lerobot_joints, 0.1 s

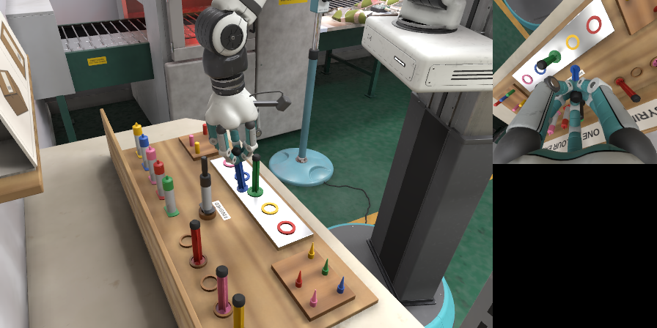R joints -27 41 100 1 46 3, 519 243 176, -11 -4 -99, 91 39 -12, 6, tips 0 -11 145, 7 -4 144, 7 9 145, -7 9 146, -7 -3 144. Torso joints 789. Base. Camera 554 879 588, -7 -82 -56, -100 8 1
{"j1.pos": -27.4, "j2.pos": 41.1, "j3.pos": 99.8, "j4.pos": 1.3, "j5.pos": 45.8, "j6.pos": 3.4, "grip.pos": 4, "thumb_x.pos": 0.0, "thumb_y.pos": -10.7, "thumb_z.pos": 145.4, "index_x.pos": 6.7, "index_y.pos": -3.6, "index_z.pos": 143.9, "middle_x.pos": 6.8, "middle_y.pos": 9.3, "middle_z.pos": 145.5, "ring_x.pos": -6.5, "ring_y.pos": 9.5, "ring_z.pos": 146.0, "little_x.pos": -7.0, "little_y.pos": -3.4, "little_z.pos": 143.8, "t1.pos": 789.0, "forward.pos": 0.0, "left.pos": 0.0, "turn_left.pos": 0.0}

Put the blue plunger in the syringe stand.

{"j1.pos": -22.0, "j2.pos": 42.0, "j3.pos": 99.3, "j4.pos": -0.3, "j5.pos": 48.0, "j6.pos": -0.7, "grip.pos": 5, "thumb_x.pos": 0.0, "thumb_y.pos": 7.1, "thumb_z.pos": 133.5, "index_x.pos": -7.4, "index_y.pos": 5.4, "index_z.pos": 132.9, "middle_x.pos": -8.9, "middle_y.pos": -11.7, "middle_z.pos": 127.5, "ring_x.pos": 8.6, "ring_y.pos": -12.7, "ring_z.pos": 126.9, "little_x.pos": 7.0, "little_y.pos": 6.6, "little_z.pos": 132.8, "t1.pos": 788.9, "forward.pos": 0.0, "left.pos": -0.2, "turn_left.pos": 0.0}
